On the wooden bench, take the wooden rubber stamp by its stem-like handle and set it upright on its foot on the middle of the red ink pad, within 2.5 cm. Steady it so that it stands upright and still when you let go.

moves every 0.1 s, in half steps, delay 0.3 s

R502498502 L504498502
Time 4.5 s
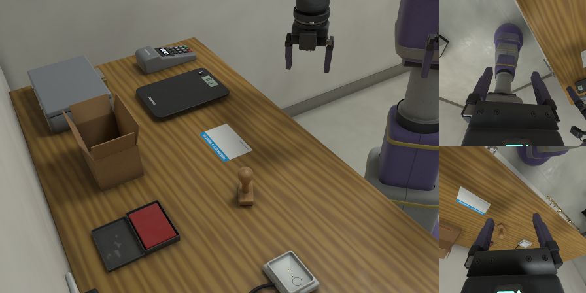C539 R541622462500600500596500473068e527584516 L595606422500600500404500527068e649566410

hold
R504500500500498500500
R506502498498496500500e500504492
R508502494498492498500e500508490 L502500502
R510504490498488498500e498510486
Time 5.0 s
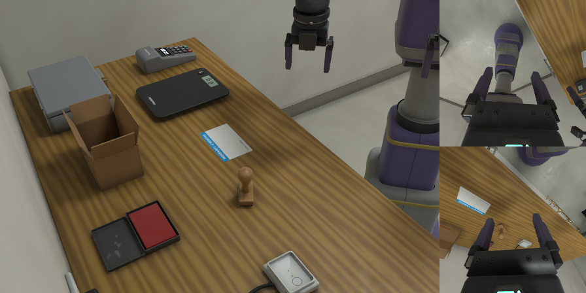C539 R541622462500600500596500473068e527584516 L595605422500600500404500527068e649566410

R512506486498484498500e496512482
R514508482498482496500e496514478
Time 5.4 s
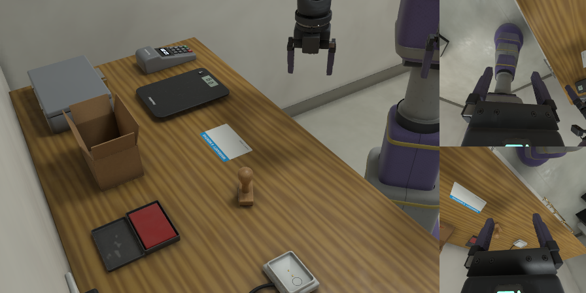C539 R543623460502600499598498482068e527586513 L595606422500600500404500527068e649566410

R521508472496470498500e497518466
R523506468494466498500e497516462
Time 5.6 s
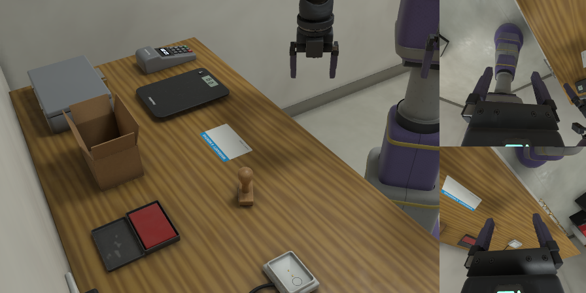C539 R544624457504600498599496490068e527588511 L595606422500600500404500527068e649566410

R523506466494464500500e497512460
R523504464496460504500
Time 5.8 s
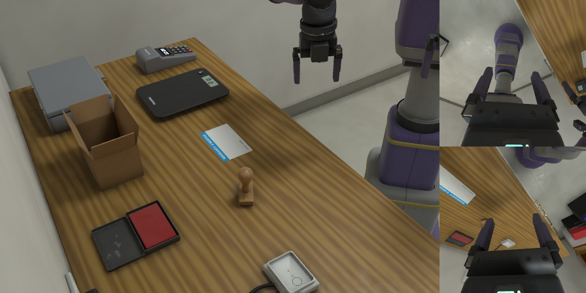C539 R546625454505600498600496502068e527590507 L595606422500600500404500527068e649566410

R523502460496456506500e497510446
R521502458496454508500e497504446
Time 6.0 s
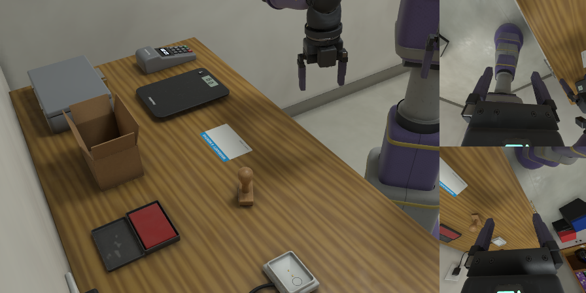C539 R548626450505600496599496516068e526591503 L595606422500600500404500527068e649566410

R517498458496452512500e497496444
R515496460496450516500e495488442
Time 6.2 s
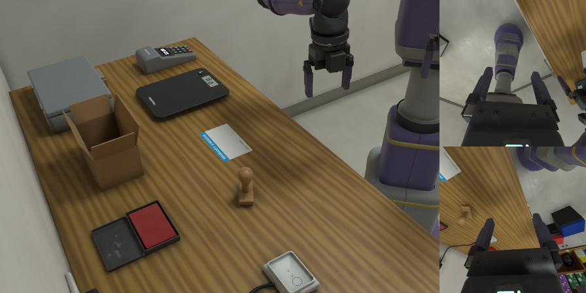C539 R550627445503600496595498532068e526592497 L595606422500600500404500527068e649566410

R509494460498448520500e495482442
R503490460500448524500e497476442 L504498502
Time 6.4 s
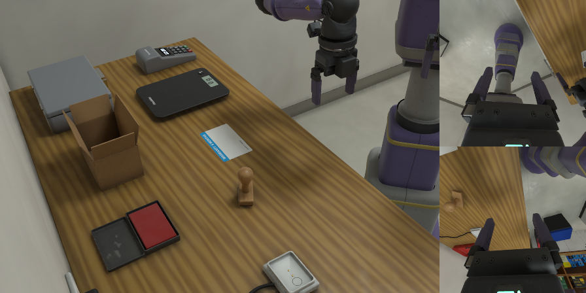C539 R552627440500600495587503549068e526592491 L595606422500600500404500527068e649566410

R495486462501450528500e497470444
R487482464503452532500e497462446
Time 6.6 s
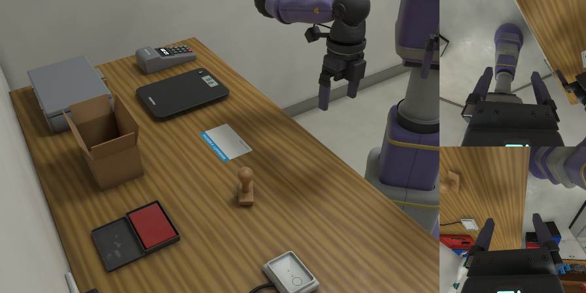C539 R553627436493600494575509565068e525590484 L595606422500600500404500527068e649566410

R481478466503454534500e497456452
R471474467505456538500e499452458
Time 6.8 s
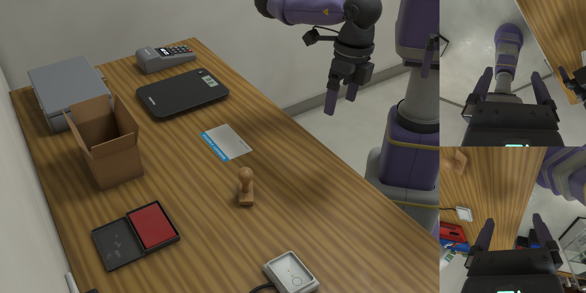C539 R552625431484598492560516579068e525587478 L595606422500600500404500527068e649566410

R463470469507460540500e501448462
R457464473509466542500e501448468
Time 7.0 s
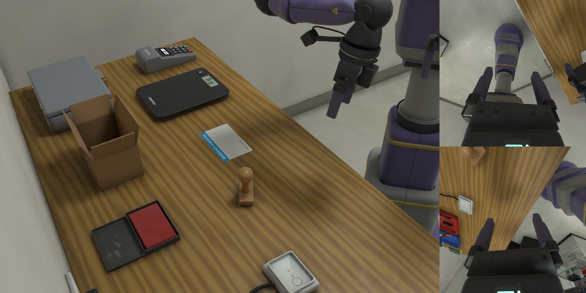C539 R549623427473596490542521588068e525582473 L595606422500600500404500527068e649566410

R450460477509472542500e502448474
R446454479509476542500e502444480
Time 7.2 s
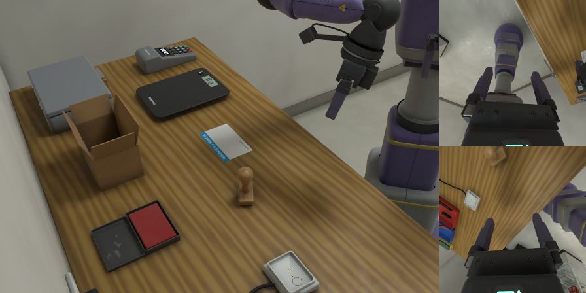C539 R545620423460591488524523594068e524576469 L595606422500600500404500527068e649566410

R444450483511480542500e504442482
R444448489511484540500e504448486
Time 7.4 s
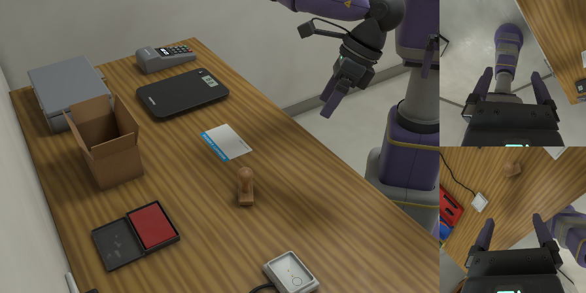C539 R539616420448584486510522597068e525570466 L595606422500600500404500527068e649566410

R446446493511490538500e506452494 Le502498500
R450446499511494534500e506456496
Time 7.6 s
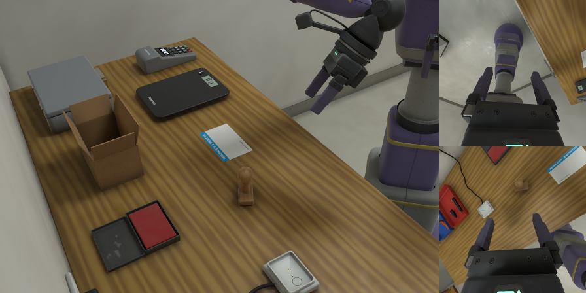C539 R533611418436575485498518598068e525564465 L595606422500600500404500527068e649566410

R454448501509496532500e506462498
R460452503507496528500e506464500
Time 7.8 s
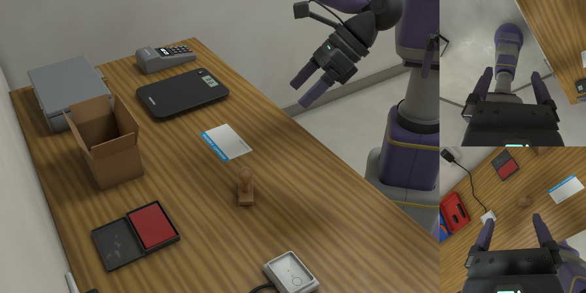C539 R526605417427566485492513599068e525558464 L595606422500600500404500527068e649565410

R466458505508498522500e506468502
R472466505508500518500e506476500
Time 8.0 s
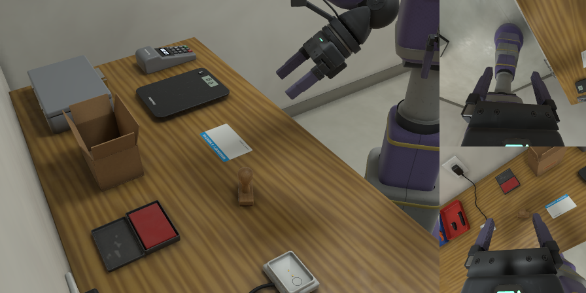C539 R520599417419557486489508599068e525554465 L595606422500600500404500527068e649565410

R480472506506502514500e504482500
R488480506502502510500
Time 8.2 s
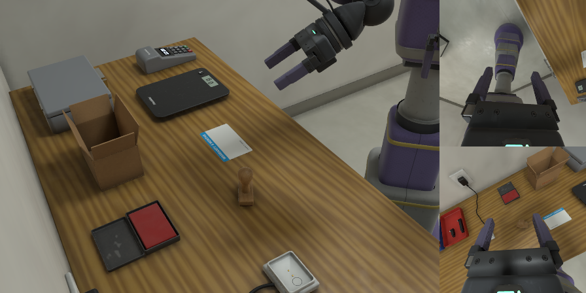C539 R516595417415551487487504599068e526550466 L595606422500600500404500527068e649565410

R496488504
R502494502500500502500
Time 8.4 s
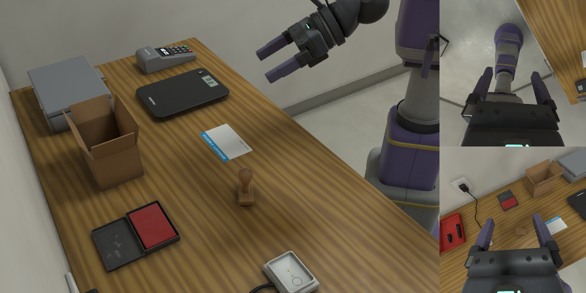C539 R513592418412546488487501599068e526548466 L595606422500600500404500527068e649565410

hold
hold
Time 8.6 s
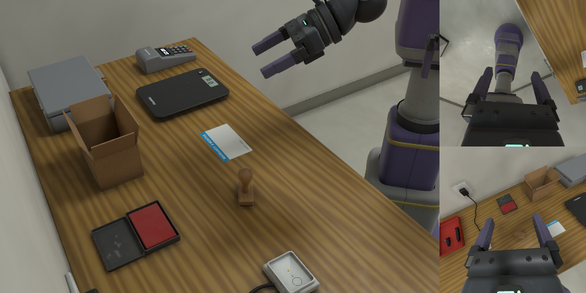C539 R512591418411544489488500599068e526548467 L595606422500600500404500527068e649565410

hold
hold
R504498504
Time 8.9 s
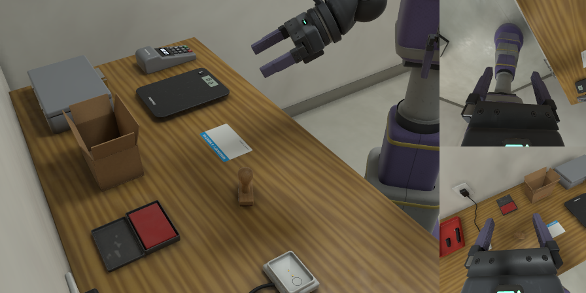C539 R512591418411544489488500599068e526548466 L595606422500600500404500527068e649565410

R506498506
hold
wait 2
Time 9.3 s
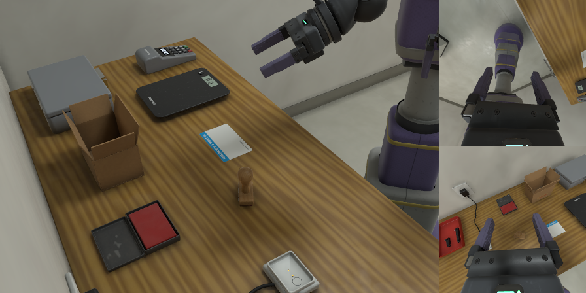C539 R512591418411544489487500599068e526548467 L595606422500600500404500527068e649565410

L502500502
R504506502e500516496 L502508502e498518500
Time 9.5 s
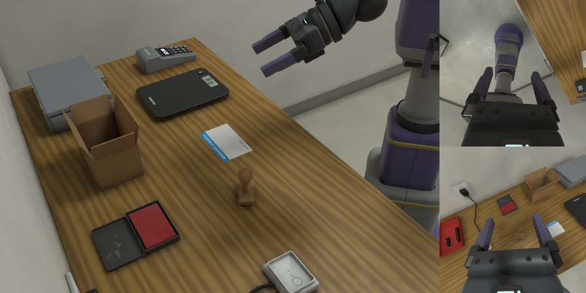C539 R513591418411544489488500599068e526548467 L595606422500600500404500527068e649565410

R504518502e496536498 L504518502e498534500
R502528502e494548498 L504528502e496542498
R502536502e496554498 L502536502e496548500
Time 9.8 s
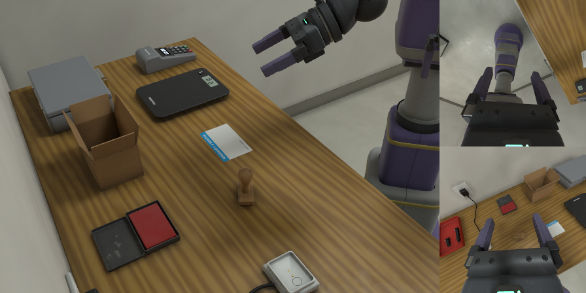C539 R513591418411544489488500599068e526549467 L595606422500600500404500527068e649567410

R502544502e496560496 L504544502e498552500
R504542502e496556496 L504544502e498550500
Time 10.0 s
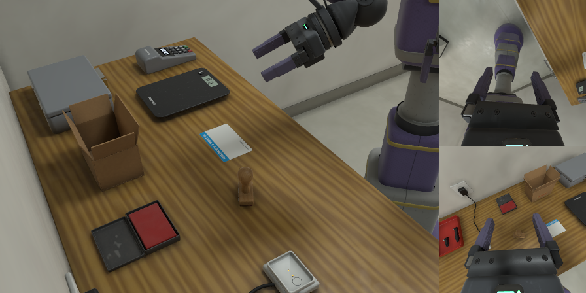C539 R513595418411544489488500599068e525554467 L595610422500600500404500527068e649571410

R504538502e498548496 L504540502e498544498
R504540502e498550496 L504540502e498546498
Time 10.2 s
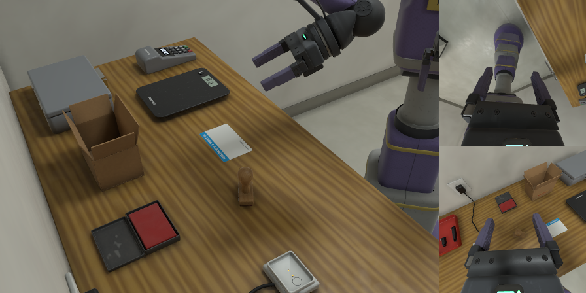C539 R513600418411544489488500599068e524561467 L595615422500600500404500527068e649577410

R502540502e498554496 L502540502e496548498
R502538502e498552498 L502540502e496546498
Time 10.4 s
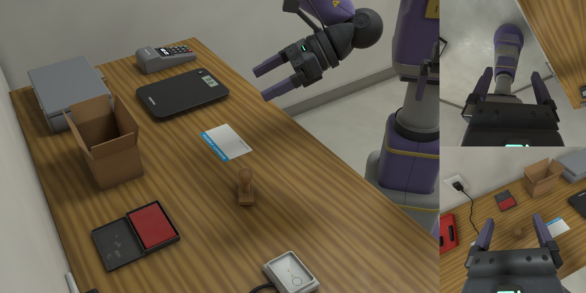C539 R513604418411544489488500599068e524566467 L595619422500600500404500527068e648582410

R504540502e498552496 L502540502e498548498
R504538502e498550496 L504538502e498546498
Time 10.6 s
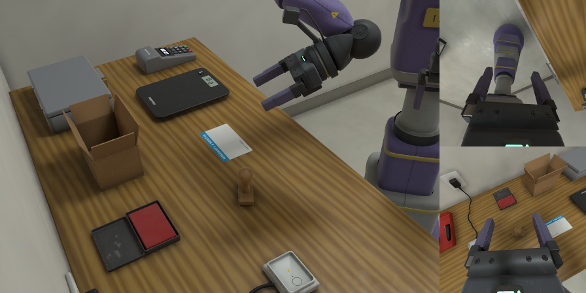C539 R513609418411544489488500599068e523572467 L595624422500600500404500527068e648587409

R502534502e498546496 L504536502e498542498
R502534504e500540496 L504536502e498540498
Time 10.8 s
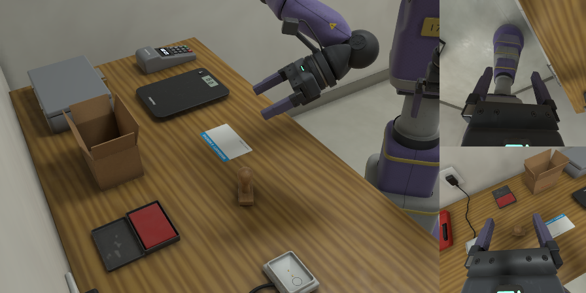C539 R513614418411544489488500599068e523578467 L595629422500600500404500527068e648593409

R504534504e500536494 L502536502e496540498
R504534502e500536494 L502534502e496542498
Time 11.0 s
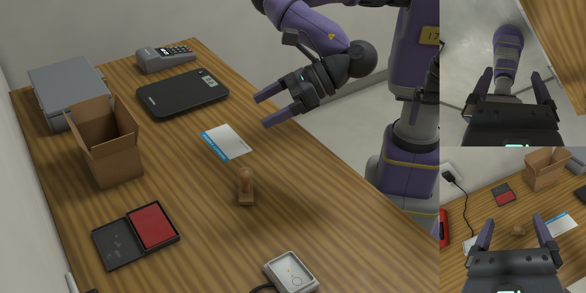C539 R513618418411544489488500599068e523583467 L595633422500600500404500527068e648597409

R502534502e500536494 L504534502e498540498
R502532502e500532494 L504534502e498538498
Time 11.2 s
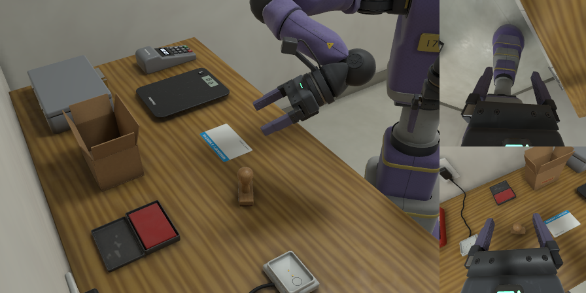C539 R513622418411544489488500599068e522587467 L595637422500600500404500527068e648602409

R504532502502500500500e502530492 L502532502e498538498
R504528502e500530492 L502528502e496536496
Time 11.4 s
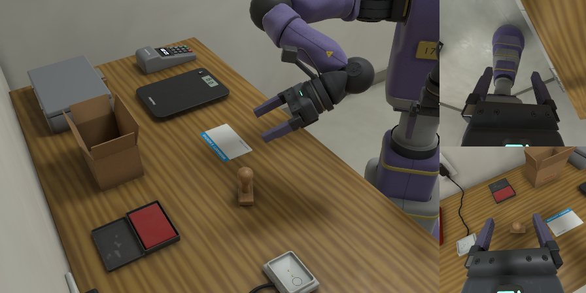C539 R513626418411544489488500599068e522591467 L595641422500600500404500528068e648606408

R502532502e500534494 L504532502e496540496
R502538502e500538494 L504538502e496546496
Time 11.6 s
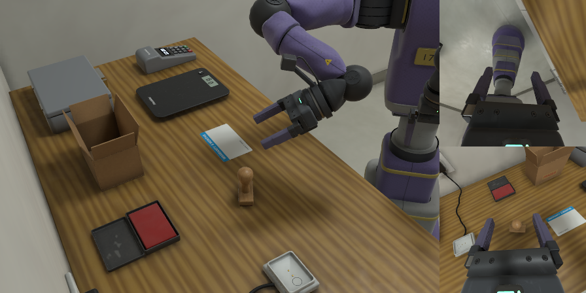C539 R513630418411544489488500599068e522594467 L595645422500600500404500527068e647610408

R504540502e500540492 L502542502e496548496
R504540502e500540492 L502542502e496550496
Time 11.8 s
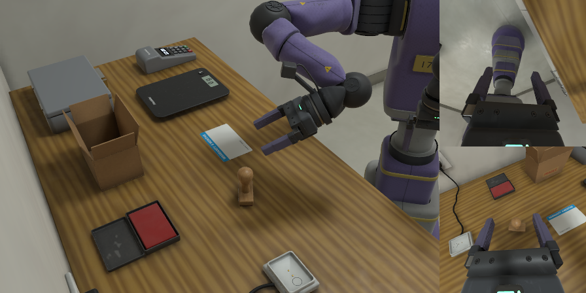C539 R513634418411544489488499599068e522598466 L595648422500600500404500527068e647615408

R502536502e500538494 L502538502e496548496
R502528502e498536496 L502530502e494544496
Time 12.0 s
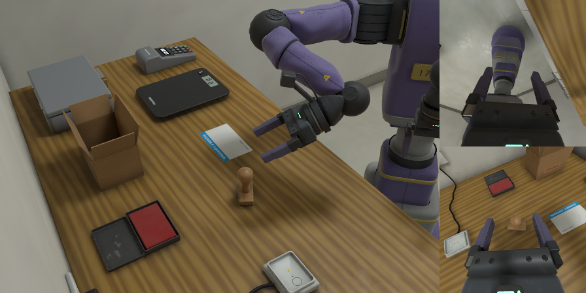C539 R513638418411544489487499599068e522602466 L595653422500600500404500527068e647620407

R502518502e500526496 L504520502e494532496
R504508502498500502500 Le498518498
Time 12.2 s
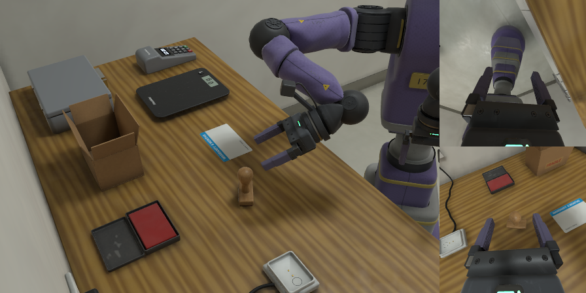C539 R513643418411544489488499599068e522606466 L595658422500600500404500527068e646626407

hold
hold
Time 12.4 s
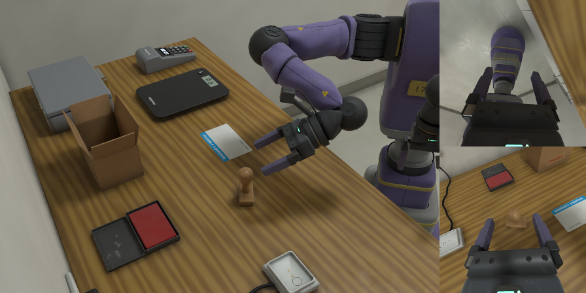C539 R513645418411544489487499599068e521609466 L595660422500600500404500527068e646629406

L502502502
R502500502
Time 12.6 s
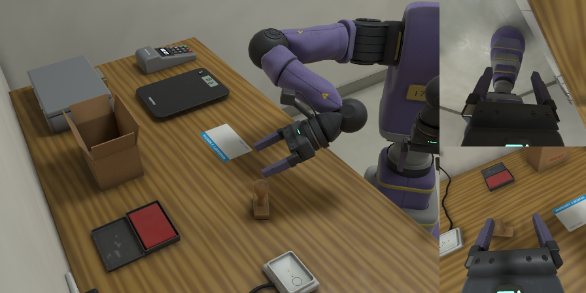C539 R513645418411544489487500599068e521609466 L595660422500600500404500527068e646630406

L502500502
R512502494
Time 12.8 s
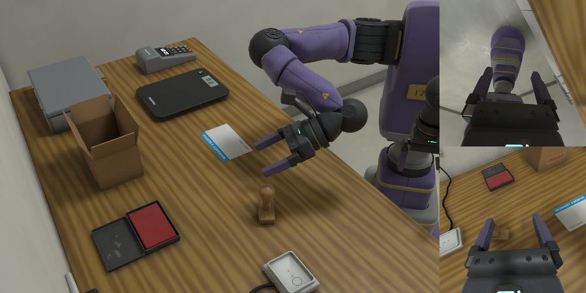C539 R513645418411544489487500599068e521609466 L595660422500600500404500527068e646630406

R526504480e519494460
R535508467e527492447
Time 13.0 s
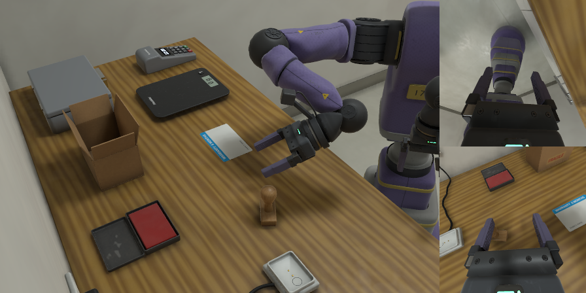C539 R513645418411544489487500599068e521609466 L595660422500600500404500527068e646630406

R535512461
R523520460500500498500
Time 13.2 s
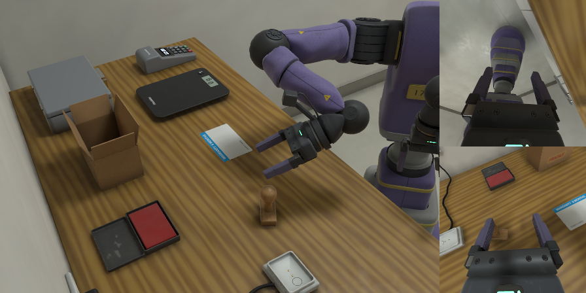C539 R515646416411544489488500599068e523609462 L595660422500600500404500527068e646630406

R505530462
R485532472
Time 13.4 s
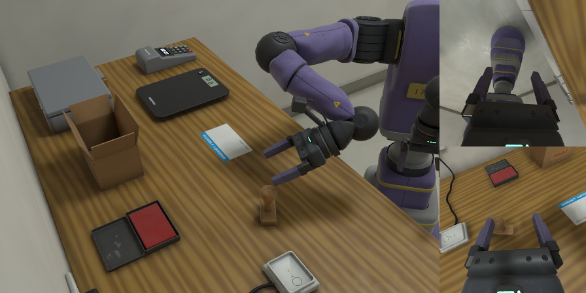C539 R519647411411543489488500599068e526608456 L595661422500600500404500527068e646630406

R468530483
R464526491
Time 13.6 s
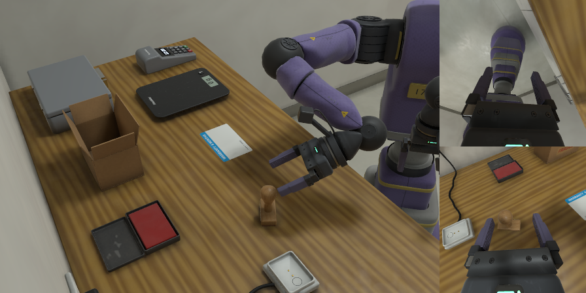C539 R519651407411544490488500599068e528610453 L595661422500600500404500527068e646630406

R470518497
R482510500
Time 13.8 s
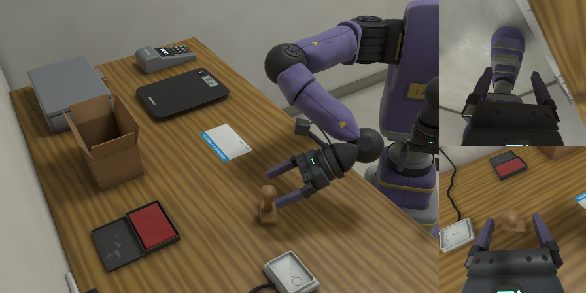C539 R516654404411544490488500599068e528612452 L595661422500600500404500527068e645630406

hold
hold
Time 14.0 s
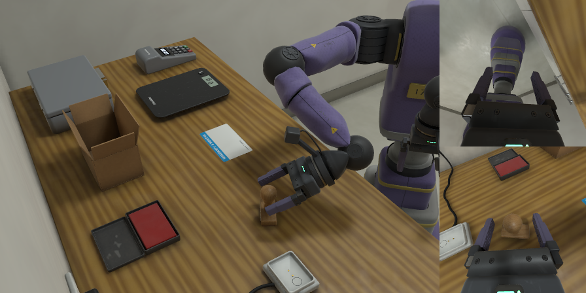C539 R512657404411544489488500599068e528613453 L595660422500600500404500527068e646630406

R504498502500500500460
R502498504500500500460
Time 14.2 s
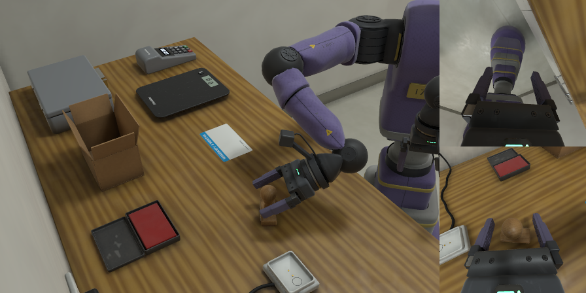C539 R511657404411544489488500599068e527613453 L595661422500600500404500527068e646630406

R502498502500500500460
R502498502500500500460
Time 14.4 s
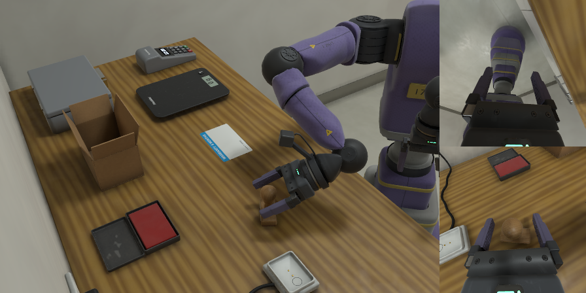C539 R511657404411544489488500599064e527613453 L595661422500600500404500527068e646630406

R502498502500500500465
hold
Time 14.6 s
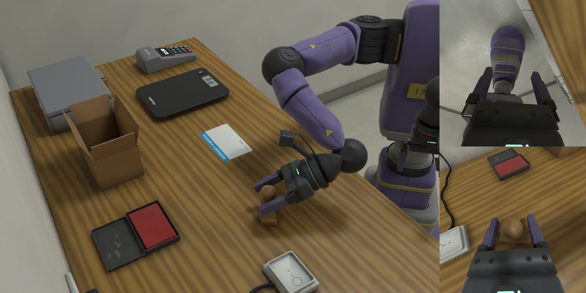C539 R511657404411544489488500599035e527613453 L595661422500600500404500527068e646630406

hold
R504488502
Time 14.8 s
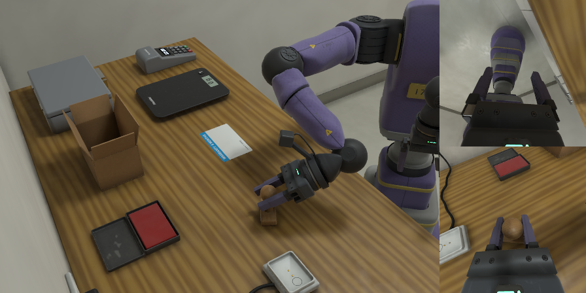C539 R511657404411545489488500599030e527613453 L595661422500600500404500527068e646630406

R504476502
R502464502
R502454504
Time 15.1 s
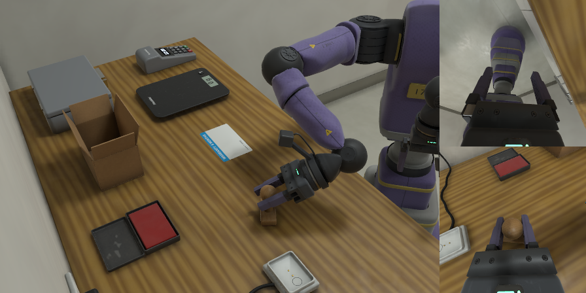C539 R511657404411545489488500599030e527613454 L595661422500600500404500527068e646630406

R502462504
hold
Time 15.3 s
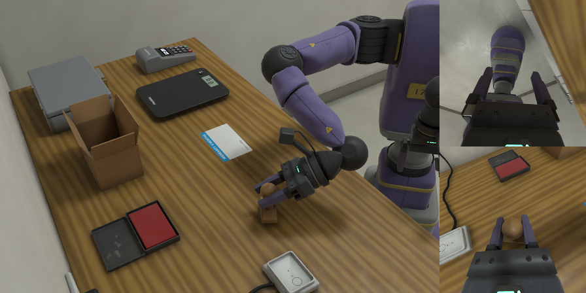C539 R511654404411545489488500599030e527611454 L595661422500600500404500527068e646630406

hold
hold
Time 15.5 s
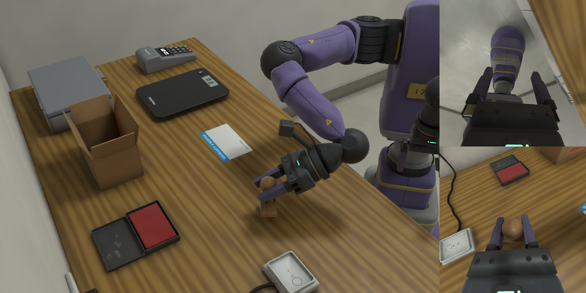C539 R511649404411545489488500599030e527609455 L595661422500600500404500527068e646630406

hold
R478494498500490502500
